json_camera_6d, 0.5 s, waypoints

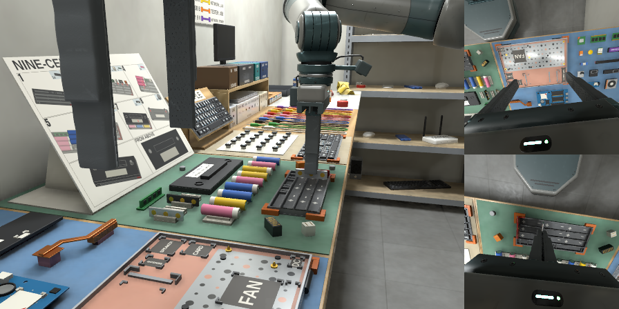R 158 25 797, 1 96 26, -31 25 -92, 2. L -67 -21 323, 1 97 26, -28 25 -93, 128. Base. Camera 277, -1 -97 -26
{"right": {"position": [0.158, 0.025, 0.797], "rotation": [0.950, 0.077, -0.303, -0.313, 0.253, -0.915], "gripper": 0.002}, "left": {"position": [-0.067, -0.021, 0.323], "rotation": [0.960, 0.061, -0.272, -0.279, 0.253, -0.926], "gripper": 0.128}, "base": [0.000, 0.000, 0.000]}

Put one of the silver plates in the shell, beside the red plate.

{"right": {"position": [0.157, 0.038, 0.799], "rotation": [0.950, 0.072, -0.304, -0.313, 0.253, -0.916], "gripper": 0.000}, "left": {"position": [-0.068, -0.021, 0.322], "rotation": [0.960, 0.062, -0.272, -0.279, 0.252, -0.927], "gripper": 0.128}, "base": [0.000, 0.000, 0.000]}
